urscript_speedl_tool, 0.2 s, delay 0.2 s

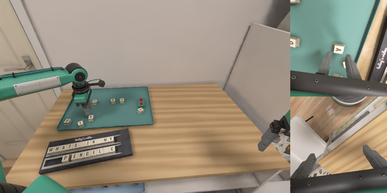R 361 327 187, 0 100 0, -91 0 42, 110. L -285 488 519, 0 100 0, 11 0 -99, 32. Base. Head 25 38. Camera 558, 0 61 79, 100 0 0

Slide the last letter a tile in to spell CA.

speedl(in_tool([0.000, 0.000, 0.000, 0.00, 0.00, 0.00]), a=5) # right
rq_move(0) # right
speedl(in_tool([0.003, -0.002, 0.079, 0.00, 0.00, -0.02]), a=5) # left
rq_move(181) # left
set_base([0.000, 0.000, 0.00])
set_head([0.00, 0.00])
